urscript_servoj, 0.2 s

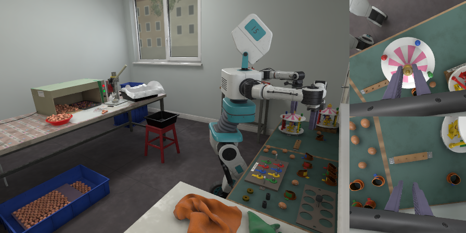R joints 93 53 -92 108 -88 90 -72, 440 -239 913, 0 0 -100, 79 61 0, 26. L joints 90 16 -85 89 -91 96 -158, 459 31 931, 0 1 -100, 78 62 0, 25. Torso joints 339. Base. Camera -392 -1486 1448, -2 95 -33, 100 0 -4
servoj([1.6249, 0.9167, -1.6138, 1.8888, -1.5411, 1.5627, -1.2530]) # right
rq_move(204) # right
servoj([1.5639, 0.2839, -1.4793, 1.5602, -1.5805, 1.6679, -2.7662]) # left
rq_move(204) # left
set_torso([0.339])
set_base([0.000, 0.000, 0.0000])

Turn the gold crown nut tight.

servoj([1.5615, 0.2899, -1.4762, 1.5625, -1.5778, 1.6631, -2.7784]) # left
rq_move(178) # left
